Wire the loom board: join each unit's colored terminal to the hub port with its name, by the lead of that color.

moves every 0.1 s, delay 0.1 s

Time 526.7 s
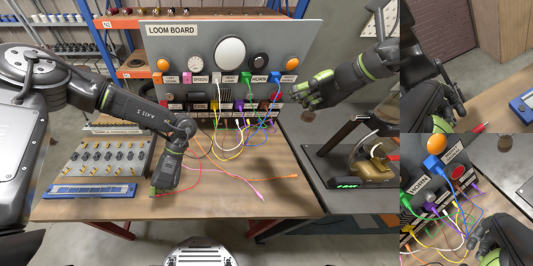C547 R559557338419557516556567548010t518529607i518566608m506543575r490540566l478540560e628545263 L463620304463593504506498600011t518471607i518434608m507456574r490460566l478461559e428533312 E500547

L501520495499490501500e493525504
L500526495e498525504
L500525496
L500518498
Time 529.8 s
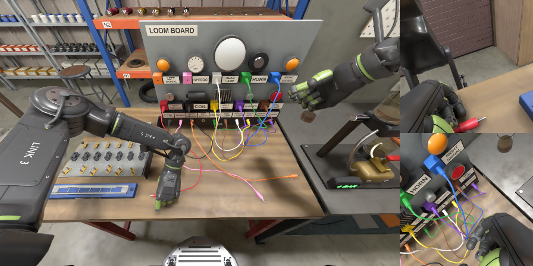C547 R559558338419557516557567548010t518529607i518566608m506543575r490540566l478540560e628544263 L461638300461592498495500600011t518471606i518434608m507456574r490460566l478461559e424551314 E500547

hold
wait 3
Lt500499500i500501500
Lt500495500i500505500
hold
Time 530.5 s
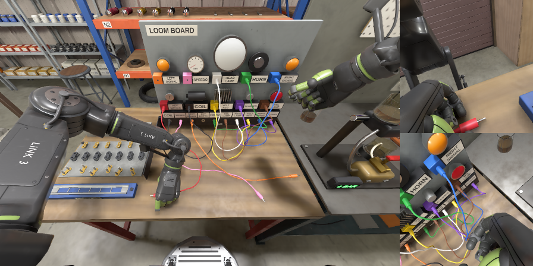C547 R559558338419557516557567548010t518529607i518566608m506543575r490540566l478540560e628544263 L460638300461592498495500600009t518470607i518436608m507456574r490460566l478461559e424551314 E500547

Li501505500
Li501505500
Lt500499500i501505500
Lt500498500i500502500
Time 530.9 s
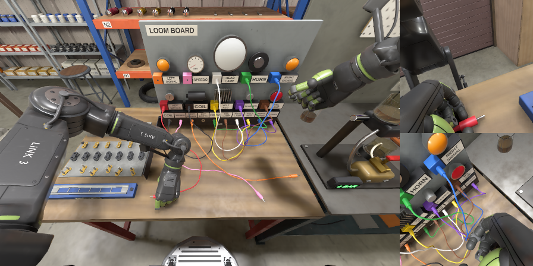C547 R559558338419557516557567548010t518529607i518566608m506543575r490540566l478540560e628544263 L460638300461592498495500600003t518467607i519442608m507456574r490460566l478461559e424551314 E500547

L499500500t500500499i500501499m500500499
Lt500498498i500503498m500500497r500500498l501499498
L499501499t500496497i501505497r500500497
Lm500500497l501500497
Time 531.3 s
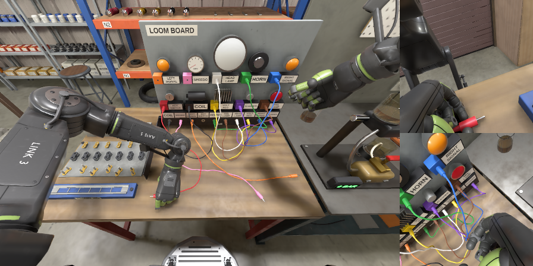C547 R559558338419557516557567548010t518529607i518566608m506543575r490540566l478540560e628544263 L460639300461592498495500600002t518466606i519443607m507456572r490460564l479460558e424551314 E500547

Lt500494498i501506498m500500497r500500497l500500498
Lm500500497r500500497l500500498
Lm500500497l500500498
Lm500500497r499500497l501499498
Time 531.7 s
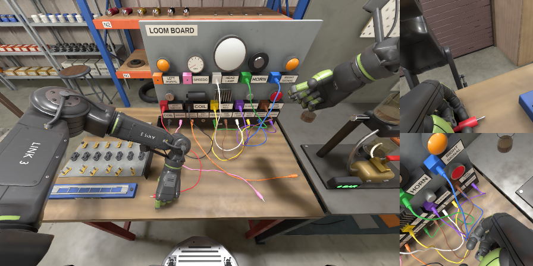C547 R559558338419557516557567548010t518529607i518566608m506543575r490540566l478540560e628544263 L460639300461592498495500600001t518466606i519444607m507456568r491460561l479460555e424551314 E500547

hold
Lm500500497r500499497l500499498
hold
Lm500500497r500499498l500500498
hold
L499496500t501490495i502509495m500499499r499498499l500499499
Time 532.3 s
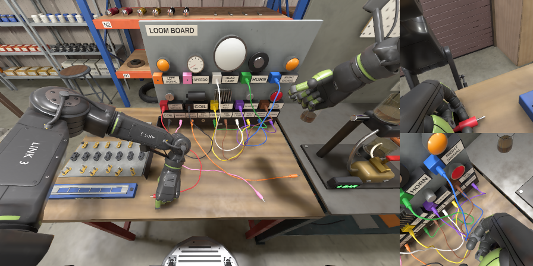C547 R559558338419557516557567548010t518529607i518566608m506543575r490540566l478540560e628544263 L460639300461592498495500600001t518466606i519443608m507456564r490459557l479459552e424551314 E500547

L500488500t502486492i503513492
L502479504t502485492
L505472509501500500500t502485492i503514491
L507473512504503498500
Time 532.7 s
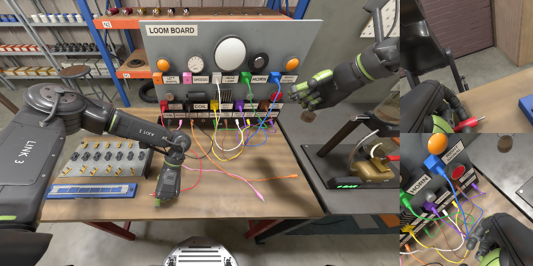C547 R559558338419557516557567548010t518529607i518566608m506543575r490540566l478540560e628544263 L461632301461592498495500600001t518465606i519444607m507455563r490457556l478458551e423546313 E500547

L508477514508508495500
L509482515511512494500
L510484517512513493500
L511486518512512493500
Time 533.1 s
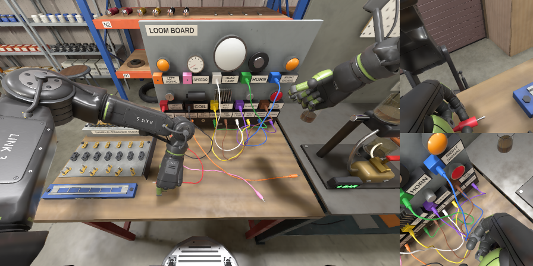C547 R559558338419557516557567548010t518529607i518566608m506543575r490540566l478540560e628544263 L466624309468594514507488599001t518465606i519444607m507455563r490457556l478458551e424538312 E500547

L512488520512512493500
L512490521512512493500
L513492522512513493500
L514494523512513493500
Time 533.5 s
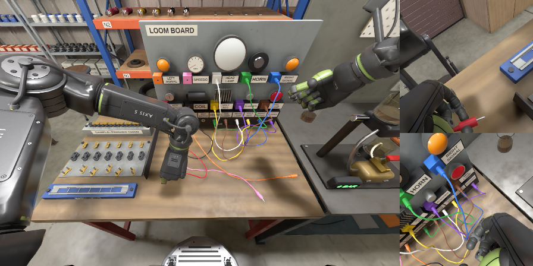C547 R559558338419557516557567548010t518529607i518566608m506543575r490540566l478540560e628544263 L472619319483592535523469592001t518465606i519444607m507455563r490457556l478458551e425533312 E500547

L514496523512512493500
L514497523512512493500
L513498523512512493500
L513500523512513493500
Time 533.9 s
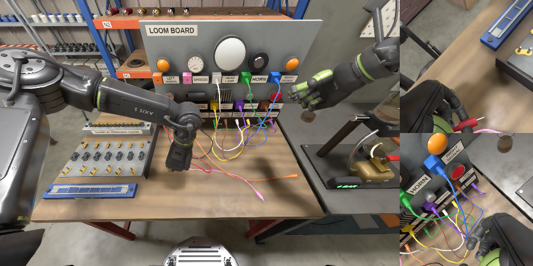C547 R559558338419557516557567548010t518529607i518566608m506543575r490540566l478540560e628544263 L479617330500585552535451580001t518465606i519444607m507455563r490457556l478458551e426532311 E500547

L513501524512513492500e501500500
L513503524512512492500
L512504523512512493500
L511505522512512493500
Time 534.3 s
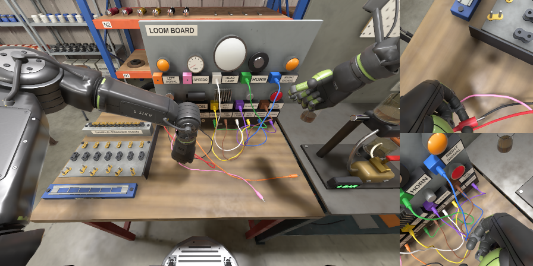C547 R559558338419557516557567548010t518529607i518566608m506543575r490540566l478540560e628544263 L486618341520574564542434562001t518465606i519444607m507455563r490457556l478458551e425533312 E500547

L511506523512512493500
L511507523512512493500
L511506523512512492500
L511507523512512492500
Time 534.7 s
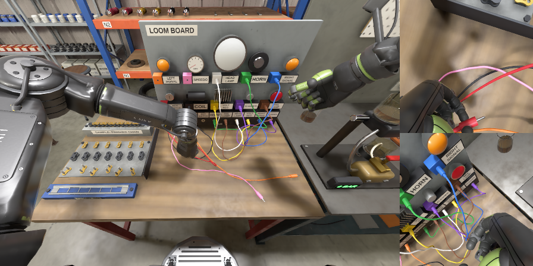C547 R559558338419557516557567548010t518529607i518566608m506543575r490540566l478540560e628544263 L492621352539559570544421542001t518465606i519444608m507455563r490457556l478458551e424537312 E500547

L510508523513513493500
L510507522512513493500e496514501
L510507522512512493500e496515501
L509506521512511493500e496518501
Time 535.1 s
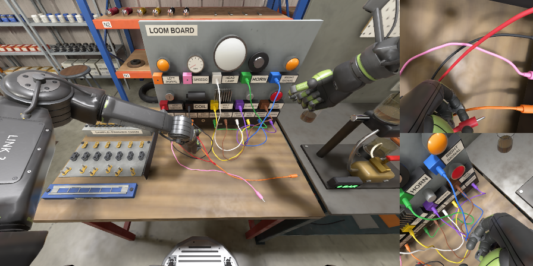C547 R559558338419557516557567548010t518529607i518566608m506543575r490540566l478540560e628544263 L498624362559541570541411518001t518465606i519444608m507455563r490457556l478458551e422544313 E500547

L508505520511511493500
L509505521508508495500
L511503523504504498500
L511502521
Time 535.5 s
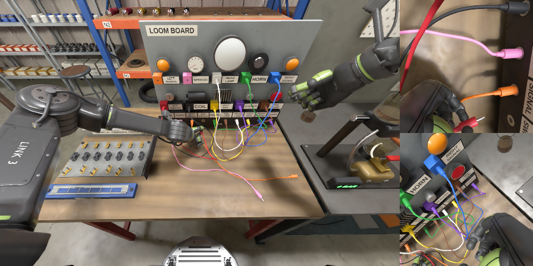C547 R559558338419557516557567548010t518529607i518566608m506543575r490540566l478540560e628544263 L504626372571527566535406501001t518465606i519444608m507455563r490457556l478458551e423551314 E500547

L509501517
L505500510e511498502
Le506498501
L499498500
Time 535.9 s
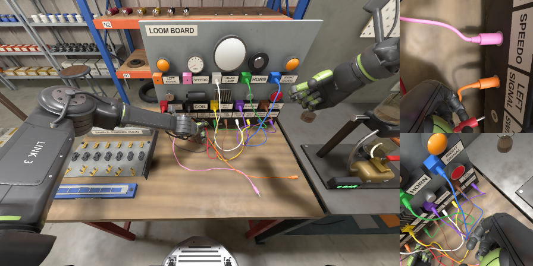C547 R559558338419557516557567548010t518529607i518566608m506543575r490540566l478540560e628544263 L507627378571527565535406500001t518465606i519444608m507455563r490457556l478458551e428551315 E500547

hold
hold
hold
hold
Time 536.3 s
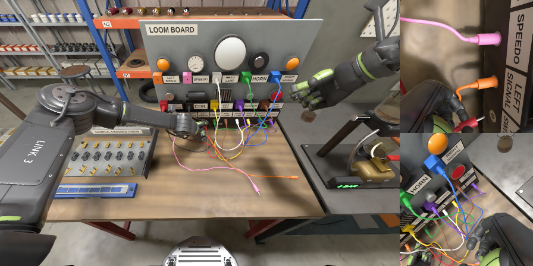C547 R559557338419557516557567548010t518529607i518566608m506543575r490540566l478540560e628544263 L507626378571527565535406500001t518465606i519444608m507455563r490457556l478458551e428550315 E500547

L500500499
hold
hold
hold
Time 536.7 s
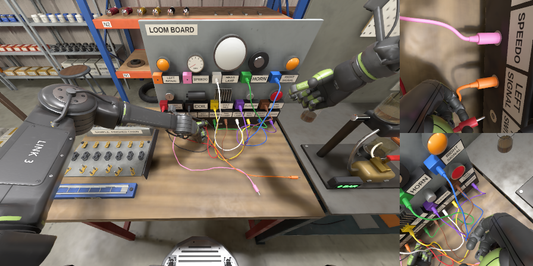C547 R559557338419557516557567548010t518529607i518566608m506543575r490540566l478540560e628544263 L507626378571527565535406500001t518465606i519444608m507455563r490457556l478458551e428550315 E500547

hold
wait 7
L500498501
L500498503
L500498504
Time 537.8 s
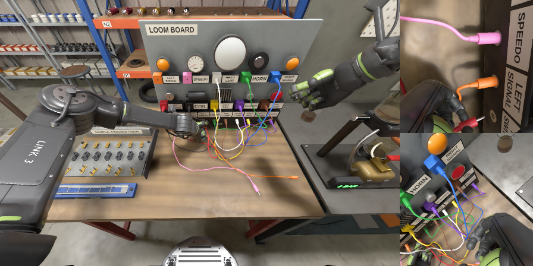C547 R559557338419557516557567548010t518529607i518566608m506543575r490540566l478540560e628544263 L507626379571527565535406500001t518465606i519444608m507455563r490457556l478458551e429550315 E500547

L499498504
L499498504
L499498503
L498498503
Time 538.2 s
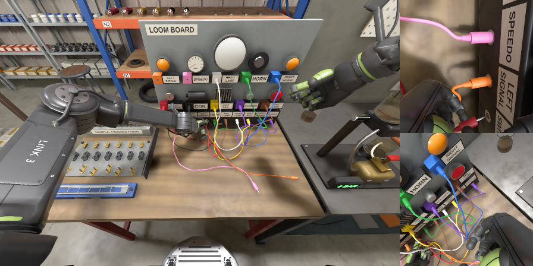C547 R559557338419557516557567548010t518529607i518566608m506543575r490540566l478540560e628544263 L507626381571527565535406500001t518465606i519444608m507455563r490457556l478458551e430550315 E500547

L498498503
L496498501
L494497500
L493497500
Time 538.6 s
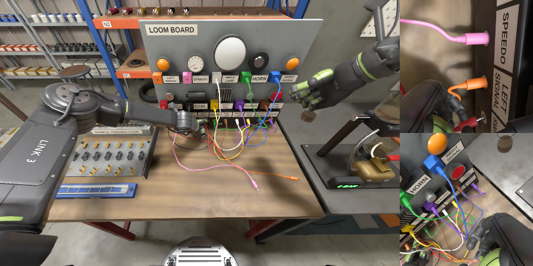C547 R559557338419557516557567548010t518529607i518566608m506543575r490540566l478540560e628544263 L506626382571527565535406500001t518465606i519444608m507455563r490457556l478458551e429549315 E500547

L494497501
L496497502
L496497503
hold
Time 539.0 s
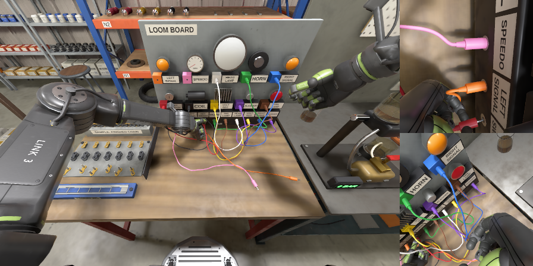C547 R559557338419557516557567548010t518529607i518566608m506543575r490540566l478540560e627544263 L505626382571527565535406501001t517465606i518443608m507455563r490457556l478458551e428549315 E500547

hold
hold
hold
hold
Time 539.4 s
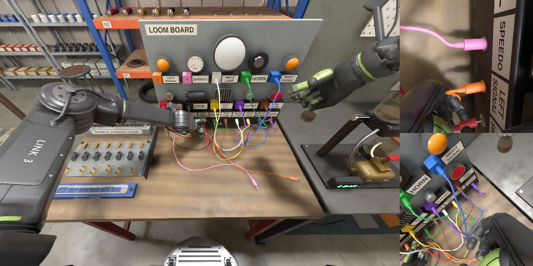C547 R559557338419557516557567548010t518529607i518566608m506543575r490540566l478540560e627544263 L505626382571527565535406501001t517465606i518443608m507455563r490457556l478458551e428549315 E500547

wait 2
Lt503483490i504517489
L496497503t503482490
L495496506i504518488
L495496510t503482489
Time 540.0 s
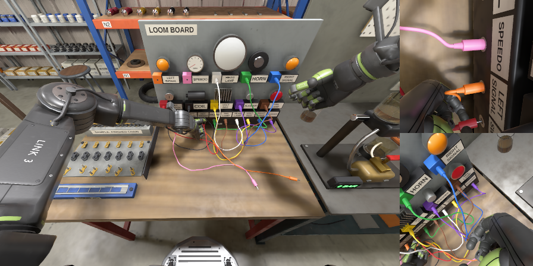C547 R559557338419557516557567548010t518529607i518566608m506543575r490540566l478540560e627544264 L505625383571527565535406501000t516464606i518443609m507455563r490457556l478458551e428549315 E500547

L496497511
L496497512
L496497512501500500500
L496497512
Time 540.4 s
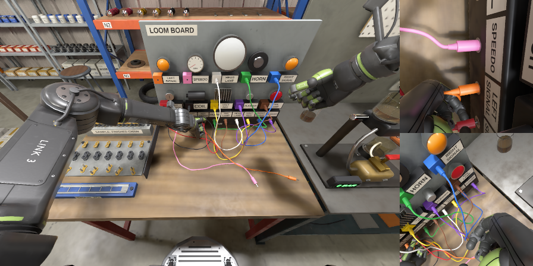C547 R559557339419557516557567548010t518529607i518566608m506543575r490540566l478540560e627544265 L505625386571526565534406501000t514464605i518443609m507455563r490457556l478458551e430550316 E500547

hold
L496497511
L496497511
L496497512
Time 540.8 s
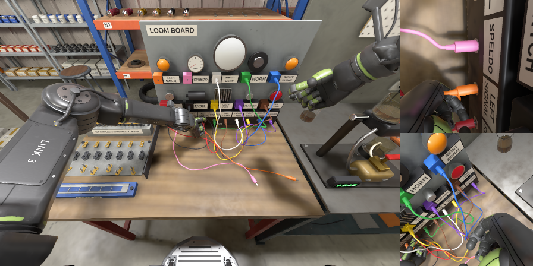C547 R559557339419557516557567548010t518529607i518566608m506543575r490540566l478540560e628544265 L505625386571526565534406501000t514464605i518443608m507455563r490457556l478458551e430550316 E500547

hold
hold
hold
L497498505t506482491r500500499
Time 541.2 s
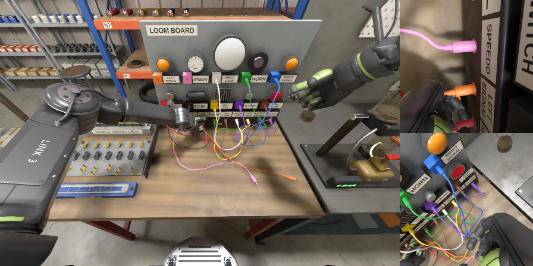C547 R559557339419557516557567548010t518529607i518566608m506543575r490540566l478540560e628544265 L505625387571526565534406501000t514464605i518443608m507455563r490457556l478458551e430550316 E500547

L497497501t505485493i503515490m500500501r500500501l500500501
L497498500t504495499i501505496m500501505r500502504l501502503
Lt503504502i499495499m499502508r500502508l500501505
Lt503507502i499492499m499500506r500501505l501502506
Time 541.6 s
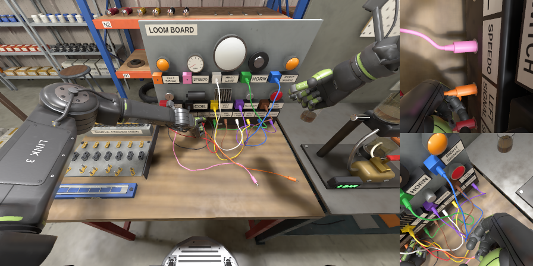C547 R559557339419557516557567548010t518529607i518566608m506543575r490540566l478540560e628544264 L504625385571526565534406501001t515465606i518442608m507456568r490459560l478460554e429550315 E500547

Lt503508503i499491500m500499504r500500503
Lt501505500i499493500m500500502r500500504l501501503
Lt500501499m500500502r500500504
L499498500m500501503r500500505
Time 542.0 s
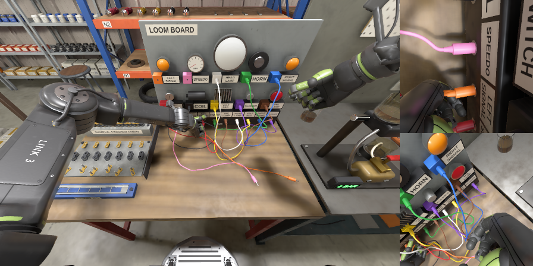C547 R559557338419557516557567548010t518529607i518566608m506543575r490540566l478540560e628544263 L504625385571526566534406500013t518472607i517432607m506456572r490460565l479461559e429549315 E500547

Lm500500502r500500504
Lt500499500i500501500r500500504
Li500502500
R498503498 L498498496t500498499r500500499
R496510495 L497497488t500495498i501504498m500500498r500500497l500500498
R495515492499502500500 L495495479t500492497i501507497m500500497l500500497
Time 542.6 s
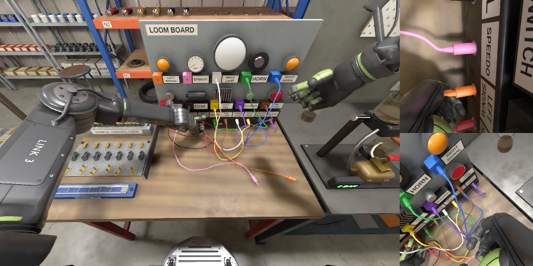C547 R558559338419557516557567548010t518529607i518566608m506543575r490540566l478540560e628545262 L504625384571526566534406501011t518470606i517433608m506456574r490460567l479461559e427549314 E500547

R494516490498506499500 L493492469t500494498m500500497r500500497l501500497
R494516490496510499500 L491486462502502501500t500505502i500498502m500500502r500500501l500500502e477491493
R494515491494514498500 L490478458504506503500i499496503m500500502l500500502e476484491
R494515492494517498500 L488472459505510505500t499507502m500500502e475476488
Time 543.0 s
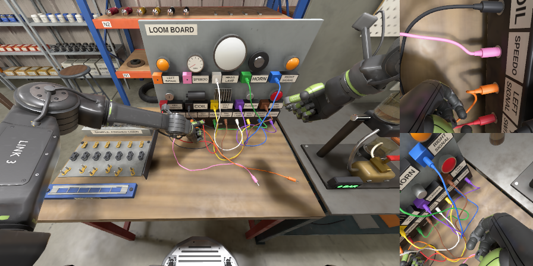C547 R557566335422558522562568539010t518529607i518566608m506543575r490540566l478540560e628545262 L501621371572526564535407498006t518467605i518437607m506457572r490460566l479461558e417545311 E500547

R494515492493518498500 L486466461507513506500m500500501l500500501e472472484
R495515492493518498500 L484461466508514507500t500501500
R495514493493517498500 L482457471508514507500e470474477
R494514493493517498500 L479456476508513507500e468472472
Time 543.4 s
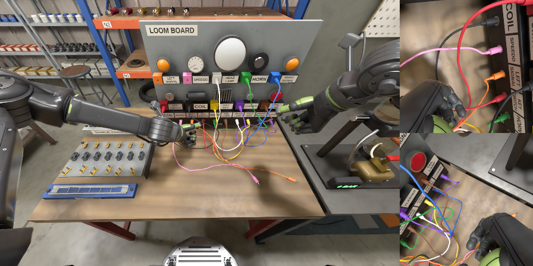C547 R555574332432564536572569514010t518529607i518566608m506543575r490540566l478540560e627545267 L495606355580527553542411481011t517472606i517435608m506457574r490460567l479461559e404533303 E500547

R494515493493518498500 L475454481508512506500e468473467
R494515493493518498500 L472454486507512506500e466478463
R495513493493518498500 L470454491506511506500e465487461
R495513494493518498500 L467455495506510505500e466496460
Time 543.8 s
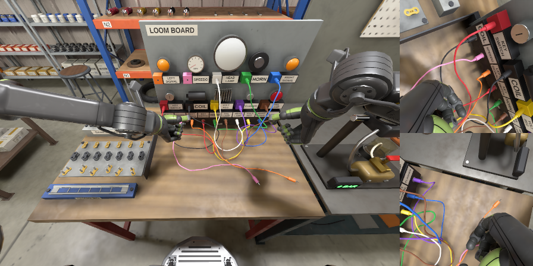C547 R554581330445570545574566487010t518529607i518566608m506543575r490540566l478540560e623543274 L485586347586530541545418464011t517472606i517435608m506457574r490460567l479461559e390524287 E500547

R495513494493517498500 L465457497505509504500e468503461
R495512494493517499500 L464459500505508504500
R496512495493518499500 L462460502505508504500
R496513495492518498500 L462462503505508504500
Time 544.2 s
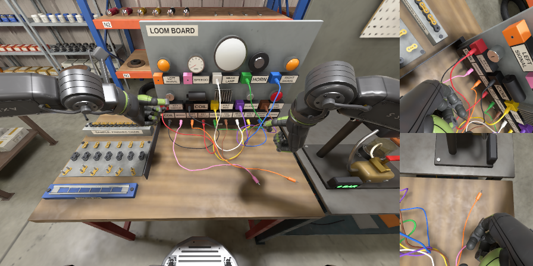C547 R553587328460576551569562461010t518529607i518566608m506543575r490540566l478540560e619543282 L470569347589533532545424453011t517472606i517435608m506457574r490460567l479461559e378526271 E500547

R496513495492518498500 L464465504504507503500
R497512495493518498500 L467469505503505502500
R497511495493517498500e489498513 L472475504502503502500
R497512495493518498500 L478480503
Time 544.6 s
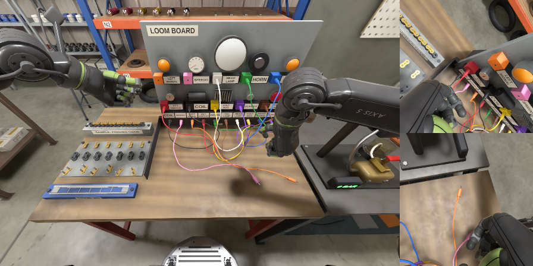C547 R552593326476583550557554438010t518529607i518566608m506543575r490540566l478540560e614543288 L455555348590534526543428446011t517472606i517435608m506457574r490460567l479461559e373530263 E500547

R497511496493518498500 L484484502
R498511496493518498500 L490490501
R498511496493517499500 L496496500
R498511496493517499500
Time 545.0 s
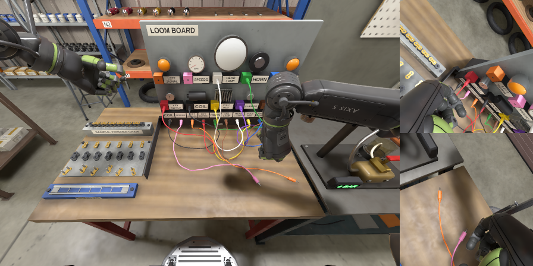C547 R552598325492589545539544419010t518529607i518566608m506543575r490540566l478540560e609544293 L448549350590535526544429445011t517472606i517435608m506457574r490460567l479461559e372531262 E500547

R498511496493518498500
R498511496493518498500
R499510497494517498500 L501499499500501500500
R499510497494517498500
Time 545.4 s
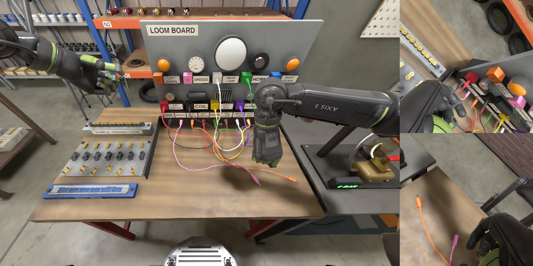C547 R551603323506593536517534408010t518529607i518566608m506543575r490540566l478540560e606547297 L448549350590535526544429445011t517472606i517435608m506457574r490460567l479461559e372531262 E500547

R499510497493518498500
R499510497493518499500
R499510498493517499500
R499509498493517498500
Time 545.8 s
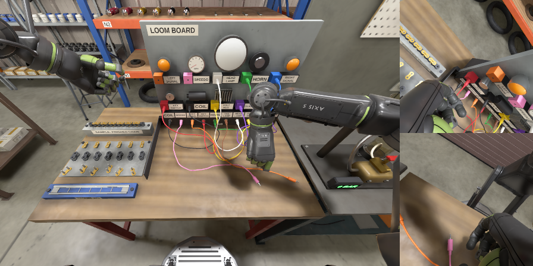C547 R551608322517596523493525403010t518529607i518566608m506543575r490540566l478540560e604550299 L448549350590535525543429445011t517472606i517435608m506457574r490460567l479461559e373531262 E500547

R499509498493518498500e495503504
R499509498494518498500
R500509498494517498500
R500510498493518498500
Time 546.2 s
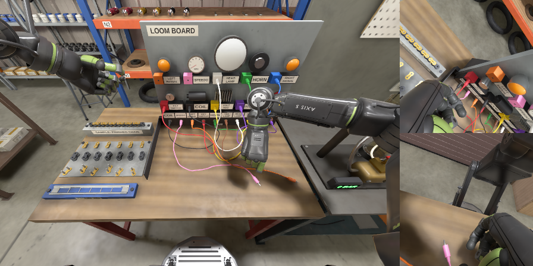C547 R550612321525597508468516407010t518529607i518566608m506543575r490540566l478540560e603552300 L448550350590535525543429445011t517472606i517435608m506457574r490460567l479461559e372531262 E500547

R500509498493518499500
R500509498494517499500
R500509498493517498500
R500509498493518498500
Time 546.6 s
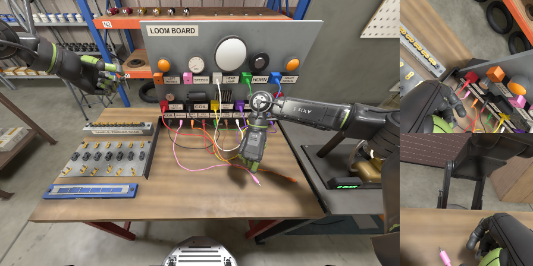C547 R550617320527596491445507417010t518529607i518566608m506543575r490540566l478540560e603556300 L448550350590535525543429445011t517472606i517435608m506457574r490460567l479461559e372531262 E500547

R500508499493518498500
R501508499494517498500
R501508499494516498500
R501513498496512499500
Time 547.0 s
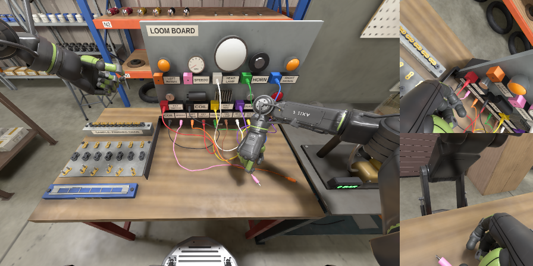C547 R550621319525593472423501436010t518529607i518566608m506543575r490540566l478540560e604559299 L448550350590535525543429445011t517472606i517435608m506457574r490460567l479461559e372531262 E500547

R500523498498506500500
R500526497
R500522498
R500513499
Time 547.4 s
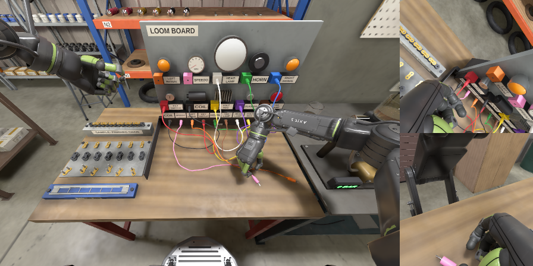C547 R549630318524592468420500440010t518529607i518566608m506543575r490540566l478540560e603564299 L448550350590535525543429445011t517472606i517435608m506457574r490460567l479461559e372531262 E500547

R500505499
hold
hold
hold
R500499499
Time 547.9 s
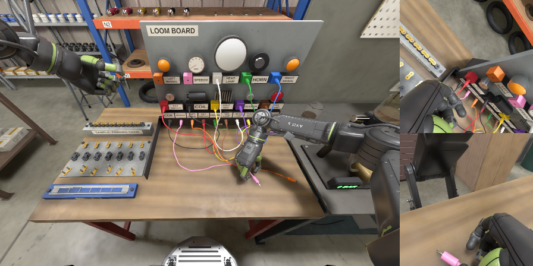C547 R549632318524592469420500440010t518529607i518566608m506543575r490540566l478540560e602565299 L448550350590535525543429445011t517472606i517435608m506457574r490460567l479461559e372531262 E500547

R501499499
R502499499 L502498499
hold
hold
hold
